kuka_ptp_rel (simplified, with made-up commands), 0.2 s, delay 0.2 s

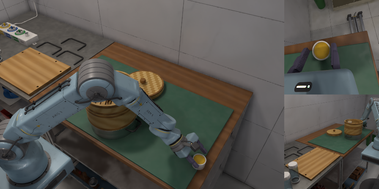R joints 53 48 9 102 -121 45 -53, 417 -534 56, 0 -77 -63, -100 0 0, 63. Torso joints 480. Camera -89 -676 865, 59 44 -68, 58 -81 -3

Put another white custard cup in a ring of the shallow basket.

PTP_REL {A1 -0.13, A2 0.39, A3 -0.04, A4 -0.22, A5 -0.17, A6 0.11, A7 0.22}
